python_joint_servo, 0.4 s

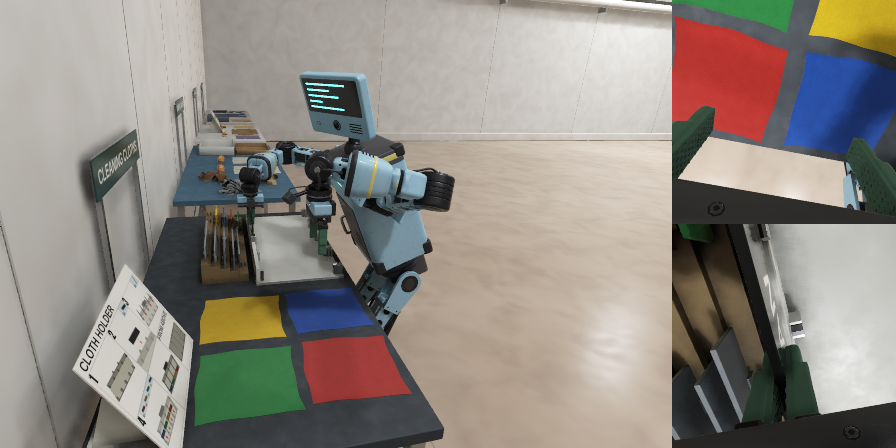R joints 120 50 -105 109 -89 80 -33, 474 -249 111, 1 0 -100, -100 -1 -1, 5. L joints 47 110 -8 112 114 -99 18, 329 500 311, 0 0 -100, 0 -100 0, 110. Torso joints 445. Base. Camera 547 1519 743, -24 -91 -34, -97 24 4
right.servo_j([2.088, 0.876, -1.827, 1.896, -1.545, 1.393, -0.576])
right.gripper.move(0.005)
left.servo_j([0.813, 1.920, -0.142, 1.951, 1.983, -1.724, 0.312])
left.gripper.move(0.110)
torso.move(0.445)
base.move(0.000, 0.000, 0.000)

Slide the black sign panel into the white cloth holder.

right.servo_j([2.072, 0.873, -1.833, 1.891, -1.559, 1.380, -0.580])
right.gripper.move(0.000)
left.servo_j([0.814, 1.920, -0.143, 1.951, 1.983, -1.724, 0.312])
